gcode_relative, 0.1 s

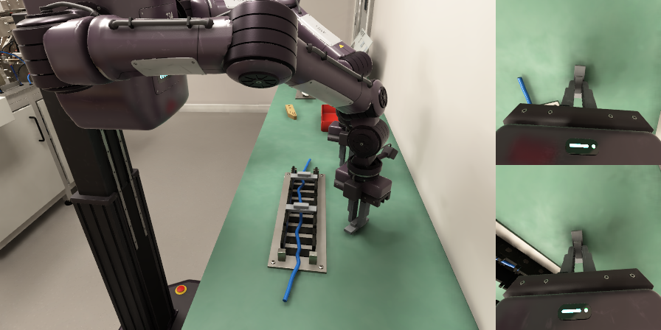R 555 -38 28, 0 0 -100, 78 -63 0, 13. L 546 226 27, 0 0 -100, 94 -35 0, 13. Base. Camera 453 -666 524, -20 85 -49, 98 20 -6

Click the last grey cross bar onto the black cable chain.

T1 G91 G1 X-0.3 Y0.1 Z8.2 A0.0 B0.0 C0.0 S0.0
T2 G91 G1 X0.7 Y-0.2 Z7.5 A0.0 B0.0 C0.0 S0.0
